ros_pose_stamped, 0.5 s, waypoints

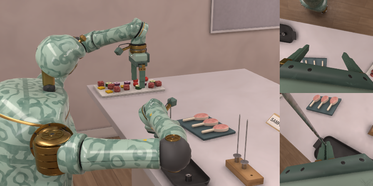R 519 35 89, 48 53 -70, 74 -67 0, 3. L 478 319 223, 0 0 -100, 0 100 0, 110. Base. Camera 36 -1315 734, 25 92 -32, 96 -27 -1
right_pose: {position: {x: 0.5185, y: 0.0349, z: 0.0892}, orientation: {x: -0.843, y: -0.374, z: -0.352, w: 0.158}}
right_gripper: {position: 0.0030}
left_pose: {position: {x: 0.4782, y: 0.3194, z: 0.2227}, orientation: {x: 0.000, y: -1.000, z: 0.000, w: 0.000}}
left_gripper: {position: 0.1100}
base: {forward: 0.0000, left: 0.0000, turn_left: 0.000}

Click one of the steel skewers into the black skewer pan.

right_pose: {position: {x: 0.5189, y: 0.0350, z: 0.0778}, orientation: {x: -0.843, y: -0.374, z: -0.353, w: 0.157}}
right_gripper: {position: 0.0000}
left_pose: {position: {x: 0.4778, y: 0.3193, z: 0.2228}, orientation: {x: 0.000, y: -1.000, z: 0.000, w: 0.000}}
base: {forward: -0.0001, left: 0.0000, turn_left: 0.000}
